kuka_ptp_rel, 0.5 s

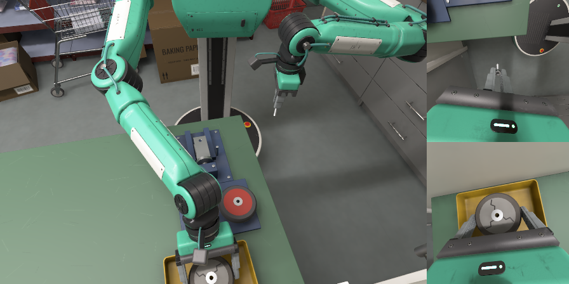R joints 74 8 -75 45 -128 56 32, 888 -68 49, 56 10 -82, 17 -99 0, 101. L joints 79 41 -76 123 88 -101 165, 463 143 157, -1 0 -100, -100 9 1, 12. Torso joints 653. Base. Camera 982 -71 673, -60 3 -80, 5 100 1

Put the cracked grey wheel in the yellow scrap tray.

R: PTP_REL {A1 -1.36, A2 -1.47, A3 -0.35, A4 -3.41, A5 -0.07, A6 -2.53, A7 -1.13}
R: GRIP(110.0)
L: GRIP(0.0)
